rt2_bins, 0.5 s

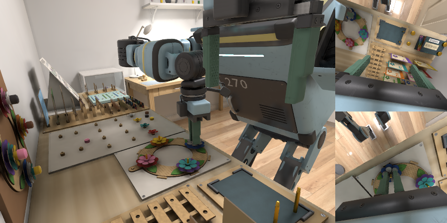R 375 20 30, 0 0 -100, 33 94 -1, 13. L 489 263 240, 0 0 -100, 0 100 0, 110. Base. Camera 713 424 298, -50 -80 -33, -83 55 -7

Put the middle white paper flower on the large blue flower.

0 128 128 127 128 128 128 210 128 128 128 128 128 128 0 128 128 128
